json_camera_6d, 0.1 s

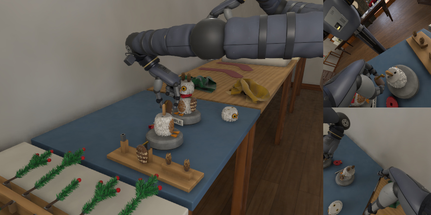R 219 -279 996, 2 94 35, -91 -13 40, 96, tips 15 -12 123, 21 106 124, 4 106 125, -13 107 122, -28 104 102. L 22 -9 864, 4 91 41, -95 -10 30, 15, tips 16 -25 124, 15 -66 125, 6 -45 63, -10 -43 56, -22 -42 51. Base. Camera 410, -1 -94 -35
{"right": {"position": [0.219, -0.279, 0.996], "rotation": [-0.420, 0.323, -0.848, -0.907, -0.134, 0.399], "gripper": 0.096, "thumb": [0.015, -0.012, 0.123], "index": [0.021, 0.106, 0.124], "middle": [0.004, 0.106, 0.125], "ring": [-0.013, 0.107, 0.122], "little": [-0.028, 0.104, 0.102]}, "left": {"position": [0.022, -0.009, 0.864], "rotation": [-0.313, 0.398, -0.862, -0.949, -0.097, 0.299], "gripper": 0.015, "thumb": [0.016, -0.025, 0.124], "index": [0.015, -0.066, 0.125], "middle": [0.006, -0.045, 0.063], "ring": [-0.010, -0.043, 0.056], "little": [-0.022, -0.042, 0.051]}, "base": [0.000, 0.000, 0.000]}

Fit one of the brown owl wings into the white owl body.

{"right": {"position": [0.220, -0.279, 0.996], "rotation": [-0.420, 0.323, -0.848, -0.907, -0.134, 0.398], "gripper": 0.096, "thumb": [0.015, -0.012, 0.123], "index": [0.021, 0.106, 0.124], "middle": [0.004, 0.106, 0.125], "ring": [-0.013, 0.107, 0.122], "little": [-0.028, 0.104, 0.102]}, "left": {"position": [0.021, 0.001, 0.864], "rotation": [-0.310, 0.399, -0.863, -0.950, -0.099, 0.295], "gripper": 0.000, "thumb": [0.017, -0.035, 0.122], "index": [0.016, -0.057, 0.123], "middle": [0.006, -0.045, 0.063], "ring": [-0.011, -0.043, 0.056], "little": [-0.022, -0.042, 0.051]}, "base": [0.000, 0.000, 0.000]}
